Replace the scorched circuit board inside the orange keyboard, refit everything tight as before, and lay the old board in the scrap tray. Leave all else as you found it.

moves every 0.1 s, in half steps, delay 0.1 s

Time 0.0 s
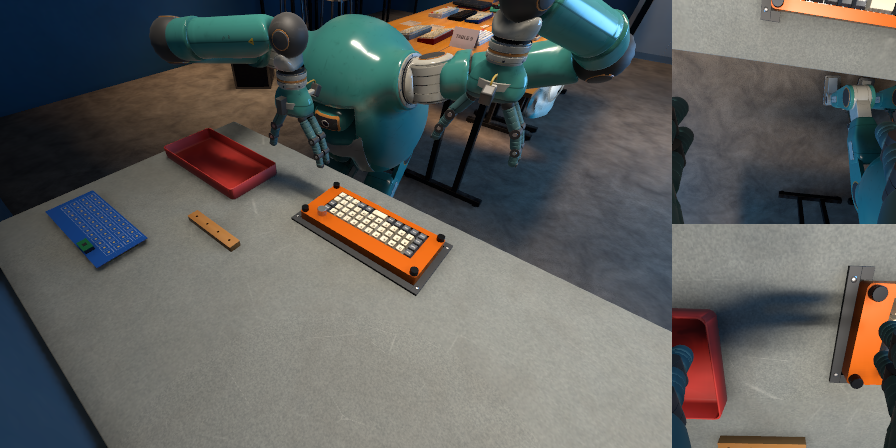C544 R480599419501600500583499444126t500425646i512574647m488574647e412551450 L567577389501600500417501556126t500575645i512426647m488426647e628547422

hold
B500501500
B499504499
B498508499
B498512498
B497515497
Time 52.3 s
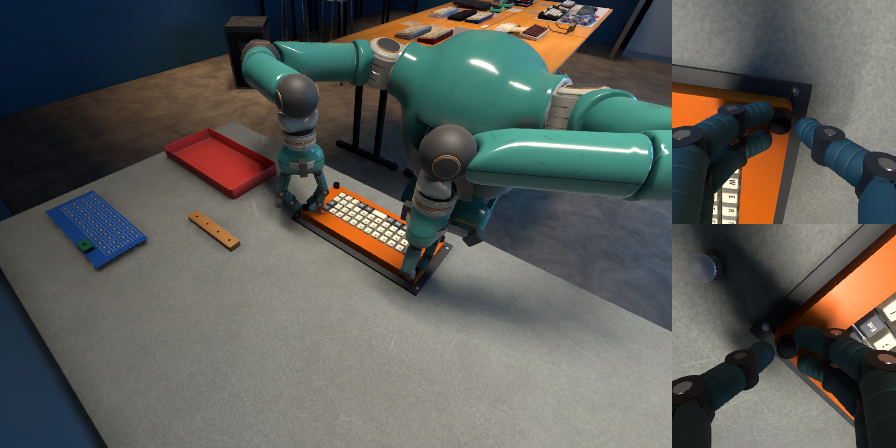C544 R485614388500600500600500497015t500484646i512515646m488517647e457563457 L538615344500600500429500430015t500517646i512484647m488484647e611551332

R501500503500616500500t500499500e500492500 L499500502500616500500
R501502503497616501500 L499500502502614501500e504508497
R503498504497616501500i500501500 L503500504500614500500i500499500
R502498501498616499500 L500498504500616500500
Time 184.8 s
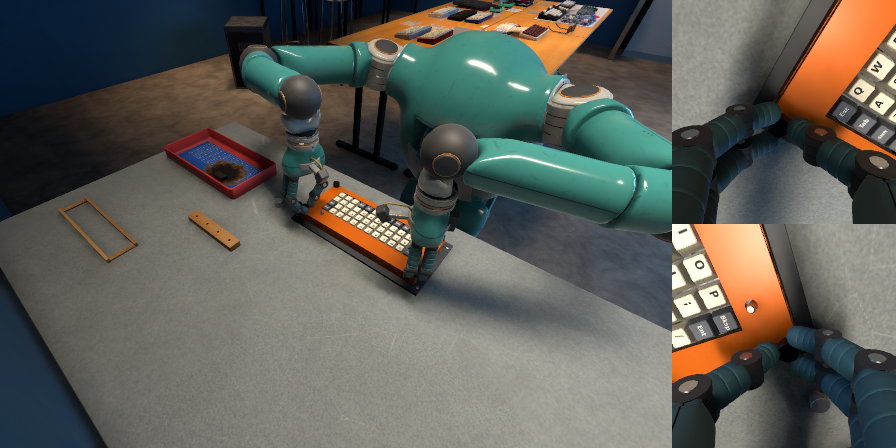C544 R487615389500600500408500460005t500489645i512510646m488511646e455566457 L539615345500600499538501593004t500511645i512490646m488489646e611565331

R502498496500608500500 L504500497500608500500
R500500496498610499500 L502500496500608500500
R499500497497608501500 L502500496500608500500
R499498497499608502500e502492496 L502500496500610500500e497502501
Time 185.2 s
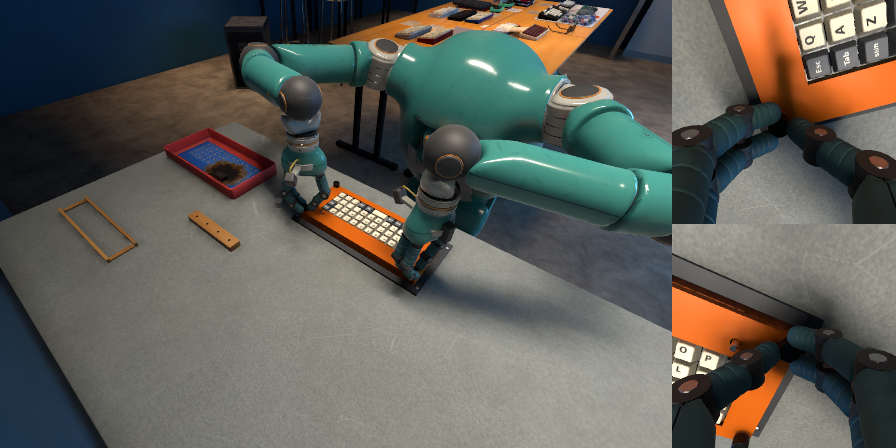C544 R487615388500600500409500540005t500489645i512511646m488511646e456565456 L539615345500600500594500535004t500511645i512490646m488489646e612566330

R499498497500584500500 L502500496500584500500
R499500497500542500500 L501500498500540500500
hold
hold
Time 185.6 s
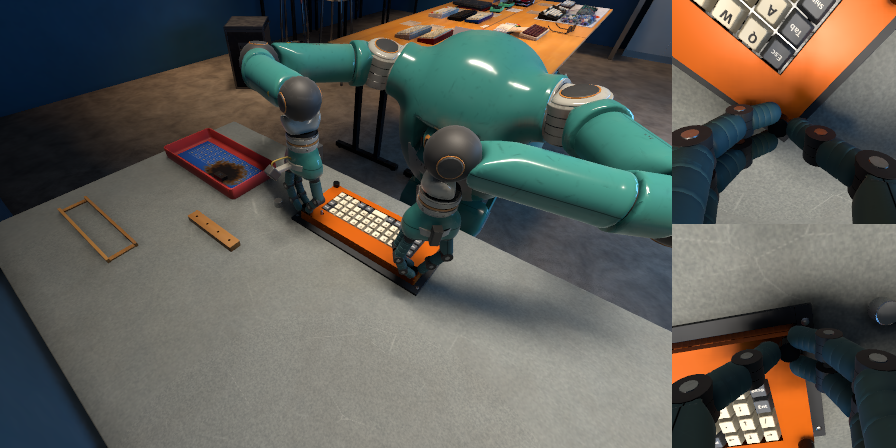C544 R486615388500600500431500572005t500489645i512511646m488511646e456564456 L540615345500600500600500498004t500511645i512490646m488488646e612566330

R500498500t500508497i500494498m500494498 Lt500493497i500505498m500506498
R500498500500494500500t500503499i500498499m500498499 L500498500500496500500t500498499i500502499m500502499
R500496500500482500500t500499500i500501500m500501500 L500498500500484500500t500501500i500499500m500499500
R502496501500446500500t500498500i500502500m500502500 L500498500500444500500t500502500i500498500m500498500
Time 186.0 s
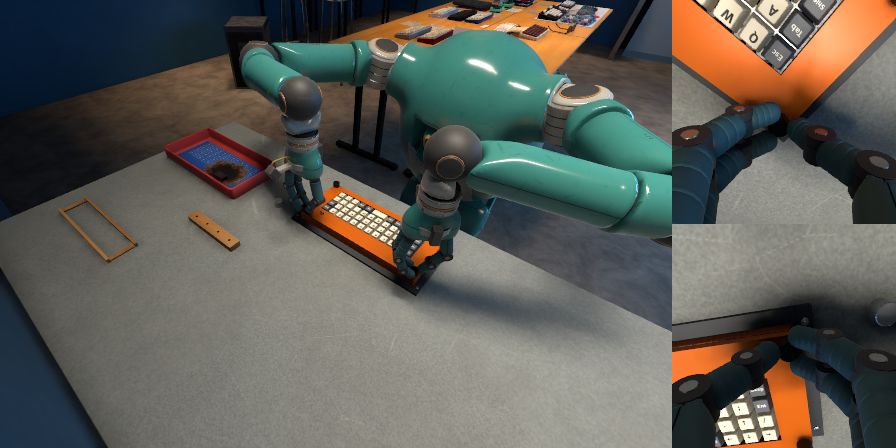C544 R487614388500600500426500568007t500488645i512512647m488512646e456564456 L540615345500600500600500503006t500512645i512489646m488487647e612566330

R501496503500406500500t500497500i500503500m500503500 L499496502500404500500t500503500i500496500m500497500
R501498503501388498500m500503500e500502500 L497498501500388500500t500503500
R501500503503384499500t500498500 L497500501501384498500
R501500503502382501500t500498500i500501500m500501500 L496500503500384500500e495488502
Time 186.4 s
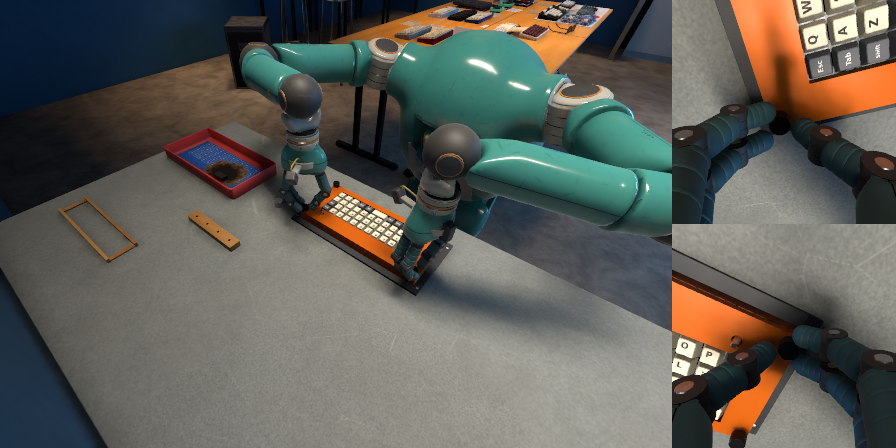C544 R487614388500600500400500496013t500485645i512515647m488515646e456565456 L539615345500600500568500573012t500515645i512486646m488485647e611565331

R498500504500382500500i500501500e499504502 L496500503500384500500t500501500i500499500
R498500504501384498500 L497498501500384500500t500501500
R498500504503384499500t500499500 L498498499500384500500t500502500
R497502501502384501500e499502502 L498502499500384500500
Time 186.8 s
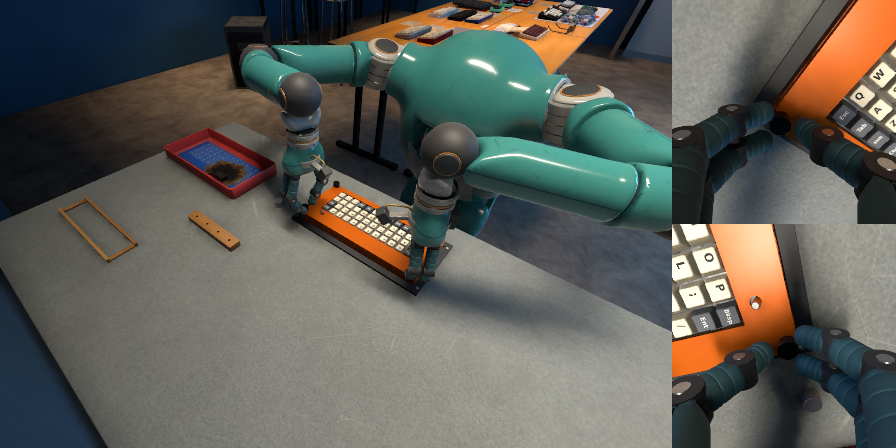C544 R486614389500600500440500420015t500484645i512515647m488516646e455567457 L539615345500600500488500599014t500516645i512485646m488484647e611563331

R497500501500382500500t500499500 L496500498500382500500
R497500501501384498500 L496500498500384500500
R496500500503384499500 L498500499500384500500
R496500498502384501500 L499500497500384500500e502490501
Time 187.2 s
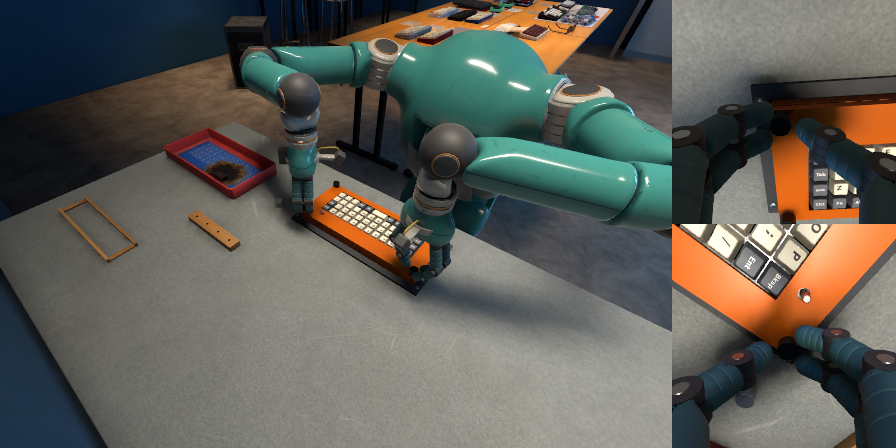C544 R486614389500600500524500403016t500483645i512516647m488516646e455568457 L538615345500600500415500553015t500517645i512485646m488484647e611562331

R498500499500382500500 L500500496500384500500
R498500499501382498500e500500500 L500500496501384498500
R497500496503382499500 L501500498501382498500
R497500496502384501500 L501500498500384500500
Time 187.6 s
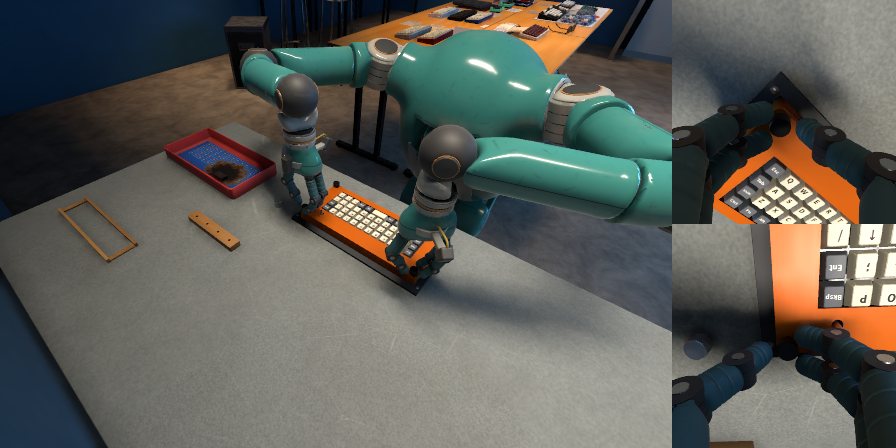C544 R485614389500600500590500457016t500483645i512516647m488516646e455568457 L538615344500600500405500468015t500517645i512485646m488484647e611561331

R499500497500384500500 L502500496500384500500
R502500496500384500500 L504500497500384500500e504488502
R502500496500382500500 L503500499501384498500
R501500498503384499500e501496498 L503500499501386498500
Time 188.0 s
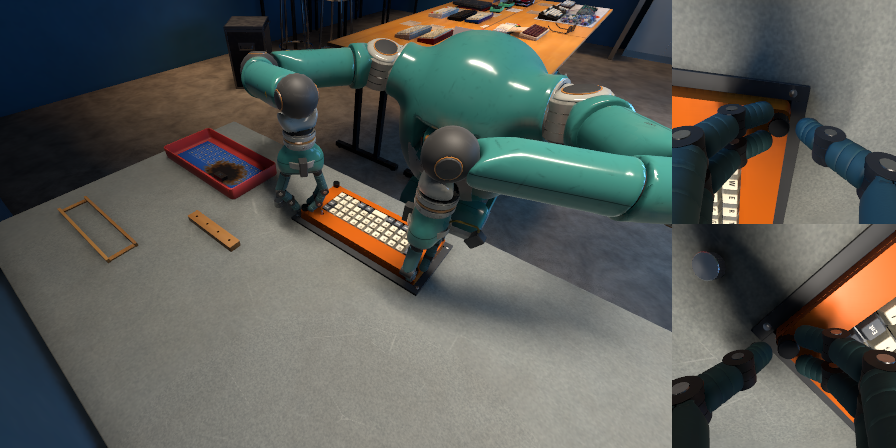C544 R485614388500600500590500543016t500483645i512516647m488516646e455570456 L539615344500600500464500407015t500517645i512485646m488484647e612559331

R501500498503384499500 L503500499498384499500
R504500497500382500500 L504500502498382499500
R505502498500382500500 L504502502500384500500
R503502499500384500500 L502502501500384500500e504488502
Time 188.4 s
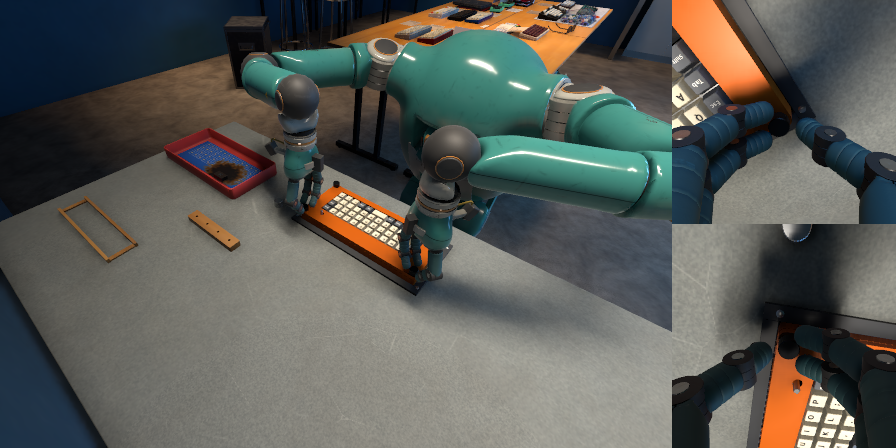C544 R486614388500600500534500594016t500483645i512516647m488516646e456570455 L539615344500600500539500408015t500517645i512485646m488484647e612558331

R503504499502392501500 L502502501500392500500
R502502501502432501500 L502502501500432500500
hold
L500500500500496500500
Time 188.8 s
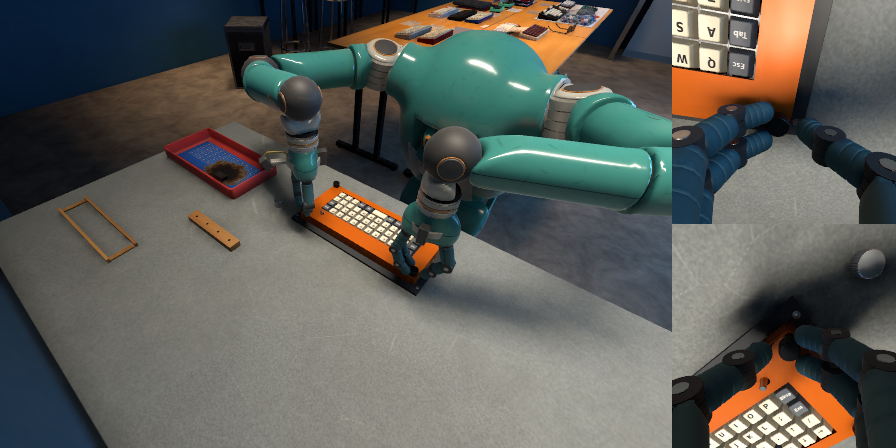C544 R486614388500600500473500596016t500483645i512516647m488516646e456571454 L539615344500600500586500449015t500517645i512485646m488484647e613556332

hold
hold
Rt500504500i500495500m500496500 Lt500497500i500504500m500504500
Rt500505500i500494500m500495500 Lt500496500m500505500
Rt500505500 Lt500496500i500504500m500505500
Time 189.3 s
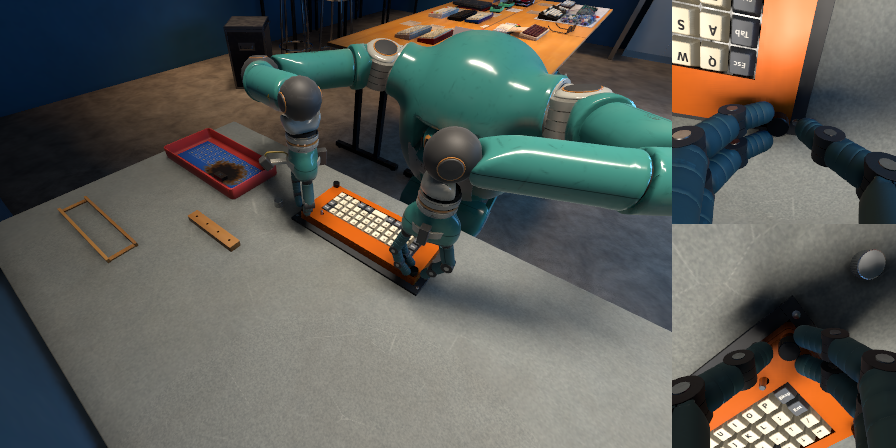C544 R486614388500600500473500596011t500486645i512513647m488513647e456571455 L539615344500600500586500449012t500515645i512486647m488486647e613556332

Rt500505500i500499499m500495500 Lt500496500i500499500m500501500
Rt500501500i500497499m500499500 Lt500496501
Rt500504498i500494498m500497499 Lt500496501
Rt500508496i500491497m500494497 Lt500498499i500505499m500505499
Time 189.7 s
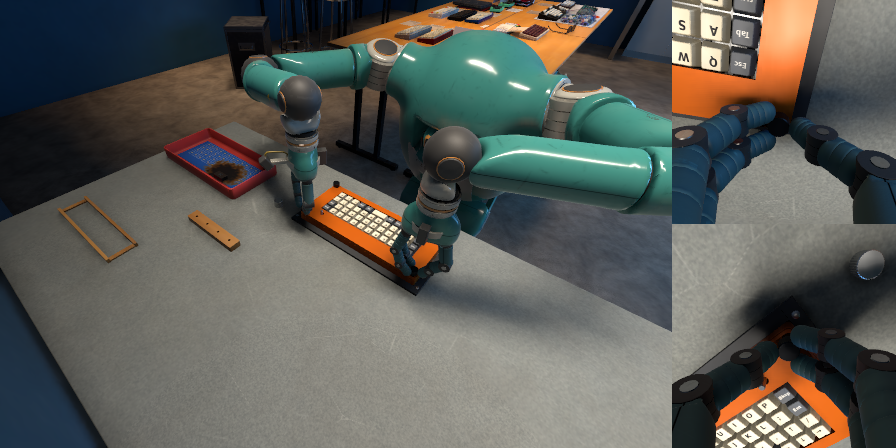C544 R486614388500600500473500596007t500488645i512512647m488512647e456571455 L540615344500600500586500449008t500511646i512485647m488486647e613556332

Rt500507497 Lt500496497i500508498m500508497
R500500500498506499500t500507497m500493497 L500500500500508500500t500493495i500510497m500511496
R498500499498548499500i500492497e499494502 L500500500500550500500t500492496m500509497
R496500498500594500500m500494498 L498500499500594500500t500491496
R496500498500612500500t500507497 L498500499500612500500t500490496i500508497m500509497
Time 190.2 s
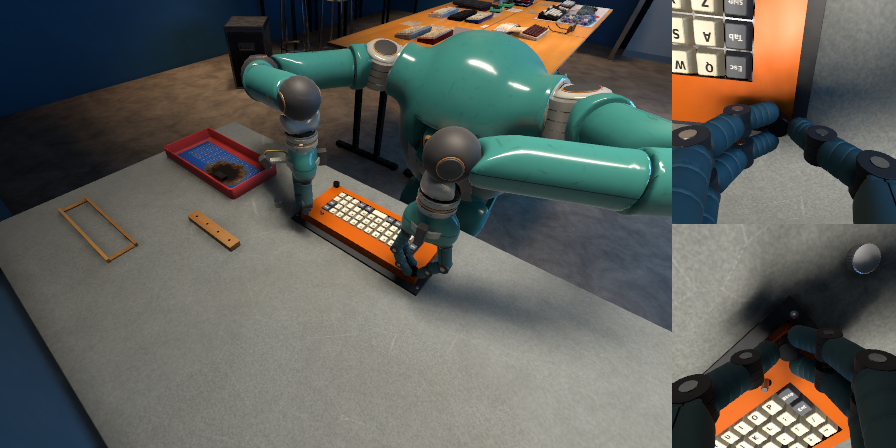C544 R486614388500600500498500600006t500489645i512511647m488511646e456571455 L539615344500600500570500429005t500511645i512488646m488489647e612558331

R497500501497618501500t500508497i500492497m500493498e499492506 L498500499500616500500e499504502
R497500501497618501500t500509496i500491496m500492497 L498500499500616500500
R497500501500616500500t500510496i500490496 L498500499500616500500m500508497
R499500502500616500500 L498500499500618500500
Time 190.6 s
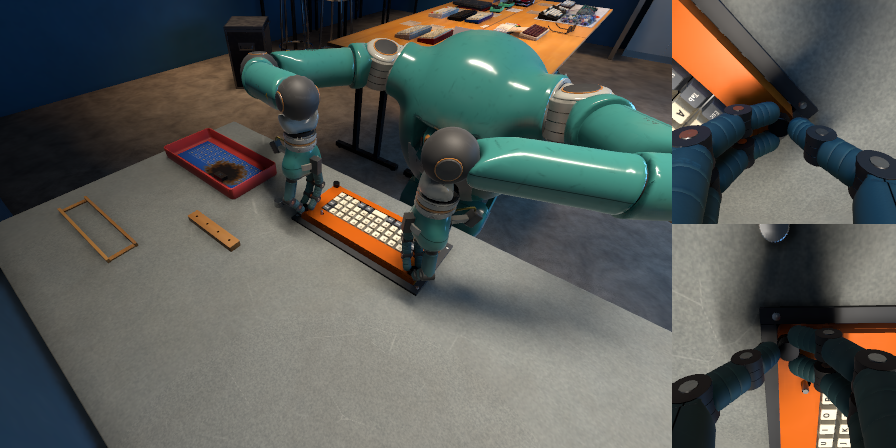C544 R485615388500600500576500565005t500489645i512511647m488510646e456570456 L539615344500600500490500401005t500511645i512489646m488490647e612559331

R498500504499616502500e499496502 L499500502500616500500e496502498
R500500504497618501500 L499500502500616500500
R501500503498618499500e499494502 L499500502500616500500
R501500503500618500500 L499500502500618500500
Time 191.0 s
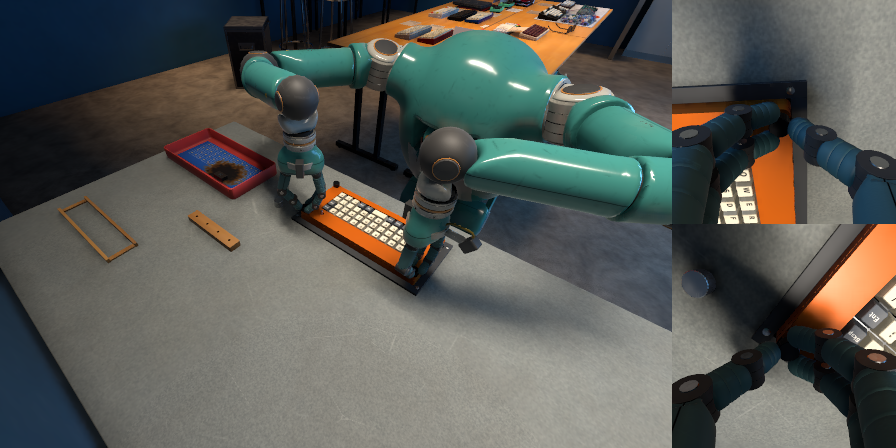C544 R485615389500600499598500482005t500489645i512510647m488510646e455569457 L538615344500600500417500445005t500511645i512489646m488490647e611561331

R504498502500618500500 L501500503500618500500e503502499
R504500502499616502500 L501500503499616502500
R504500502497618501500 L501500503499618502500
R504500500497616501500 L504500502500616500500
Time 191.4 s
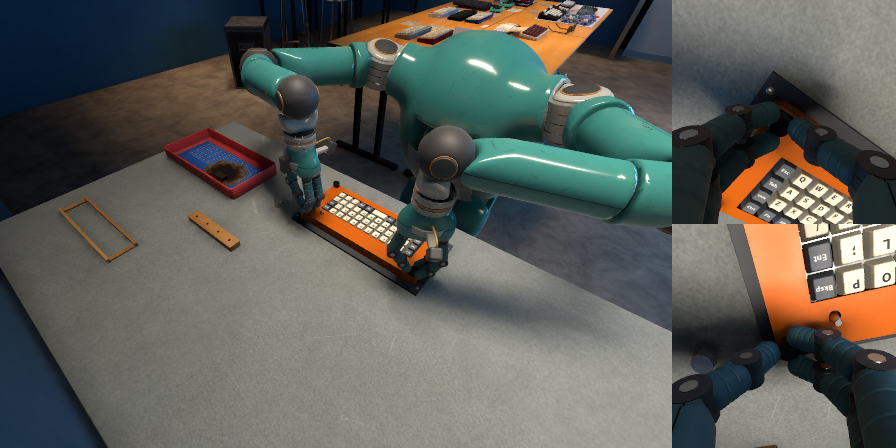C544 R485615389500600500548500412005t500489645i512510647m488510646e455568457 L538616345500600500405500530005t500511645i512489646m488490647e611562331

R504500500498616499500e501494498 L504500502500616500500
R504500500498616499500 L502500501500616500500e503504499
R504500497500618500500i500492497 L503500499500616500500
R504500497500618500500 L503500499500618500500
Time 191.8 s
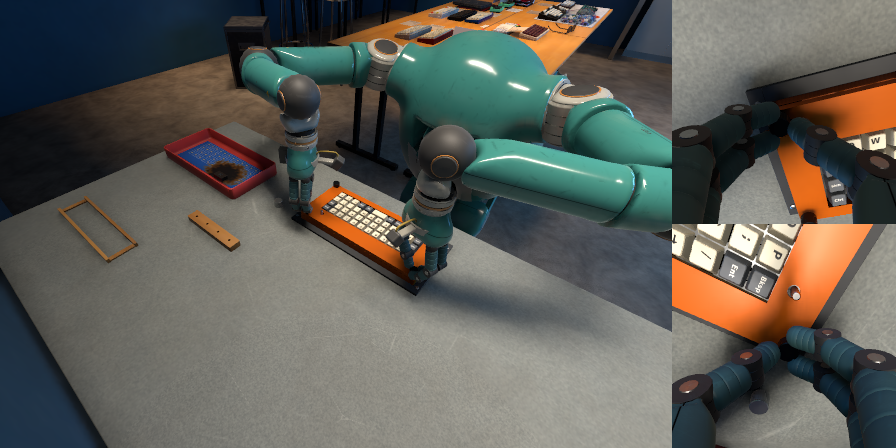C544 R486615389500600500462500408005t500489645i512510647m488510646e455567457 L538615345500600500463500593005t500511645i512489646m488490647e611564331

R504500497497618501500 L503500499502618501500e503504499
R502500496497618501500e502492496 L503500499502616501500
R502498496500618500500 L503500499500616500500
R500500496500616500500 L504500497500616500500
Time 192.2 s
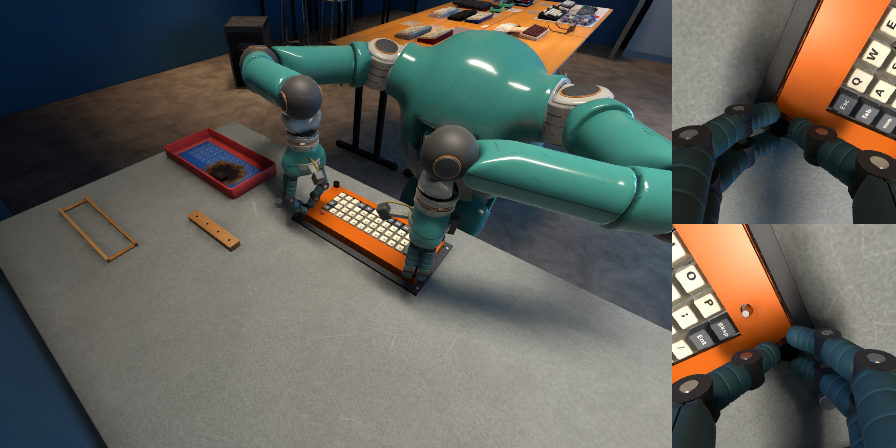C544 R487615389500600500404500472005t500489645i512510647m488510646e455566456 L539616345500600500548500588005t500511645i512489646m488490647e611565331

R500500496499618502500e501492498 L502500496500618500500e504500500
R500500496497618501500 L502500496500618500500
R498500495497608501500 L502500496500610500500
R499500497500568500500 L501500498502570501500
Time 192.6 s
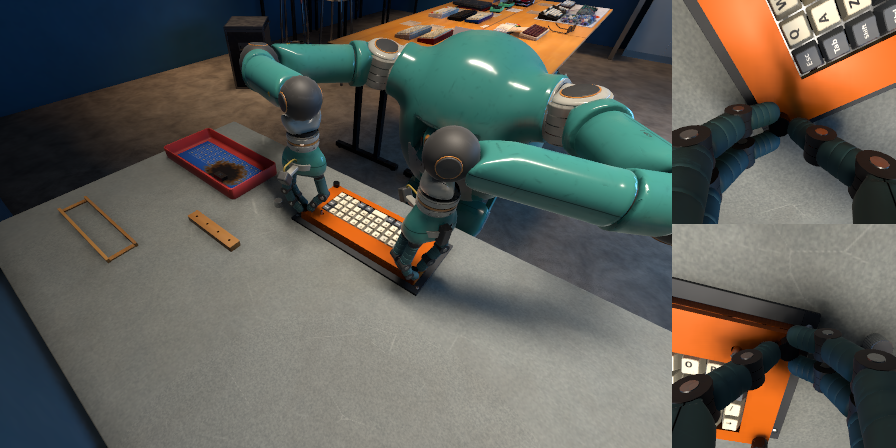C544 R487615388500600500417500556004t500489645i512510647m488510646e456565456 L540616345500600500598500518005t500511645i512489646m488490647e612566330

R498500499500524500500
hold
hold
Rt500508497i500494498m500495498 Lt500492497i500505498m500506498
